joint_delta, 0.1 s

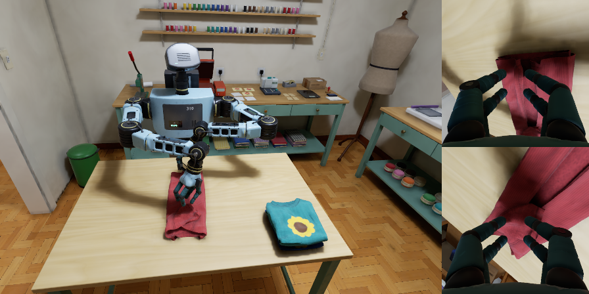R joints 91 1 -92 70 76 -99 -60, 522 -1 88, 17 -28 -95, -57 75 -32, 28, tips 19 -22 131, 19 22 131, -19 22 131, -19 -22 131. L joints 88 38 -95 140 79 -66 2, 270 -1 73, 0 -38 -93, 20 91 -37, 28, tips 19 22 131, 19 -22 131, -19 -22 131, -19 22 131. Torso joints 617. Base. Camera 1242 20 788, -84 14 -53, 14 99 4

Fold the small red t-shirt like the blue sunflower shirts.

R505595516614537518467500t500500500i500500500m500500500r500500500 L524512496497549472373499t500500500i500500500m500500500r500500500 T502 B500500500
